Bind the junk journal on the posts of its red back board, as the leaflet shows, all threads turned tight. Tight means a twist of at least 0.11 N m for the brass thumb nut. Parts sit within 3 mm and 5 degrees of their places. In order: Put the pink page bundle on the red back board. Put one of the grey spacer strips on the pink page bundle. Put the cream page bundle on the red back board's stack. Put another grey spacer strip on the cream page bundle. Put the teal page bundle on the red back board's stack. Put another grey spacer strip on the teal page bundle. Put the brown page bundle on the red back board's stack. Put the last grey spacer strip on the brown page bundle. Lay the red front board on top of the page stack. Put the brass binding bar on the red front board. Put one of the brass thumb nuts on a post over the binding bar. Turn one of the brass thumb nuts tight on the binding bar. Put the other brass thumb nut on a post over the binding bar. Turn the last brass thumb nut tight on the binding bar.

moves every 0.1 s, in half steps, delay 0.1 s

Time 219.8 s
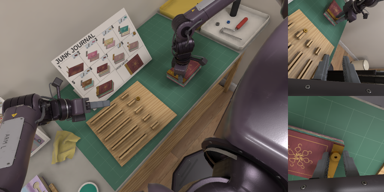C558 R518693388499600500484500401027e579585407 L445644333573557538568433470026e436570242

R501498499500398500500
R501498499500398500500e482482501
R501498499501404501500
R501498499500440500500
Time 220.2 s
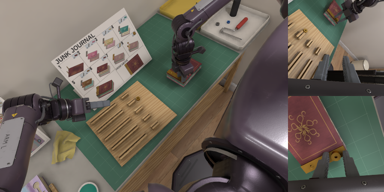C558 R518693388499600500557500418027e576581407 L445644333573557538568433470026e436570242

hold
R503498500500498500500
R503500500500500500473
hold
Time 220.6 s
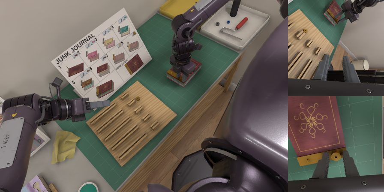C558 R518693388500600499564500423027e576581407 L446644333573557538568433470026e436570242

hold
R501498499
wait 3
R501502499
R501506499501508501500
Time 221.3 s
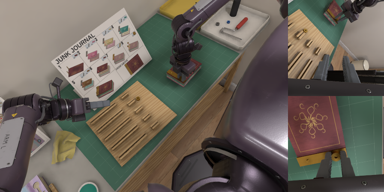C558 R518693388500600499564500423017e576581407 L446644333573557538568433470026e436570242

R501508499500544500500
R501508499500582500500
R501508499500600500500e504518499
R501508499500604500500e504516499
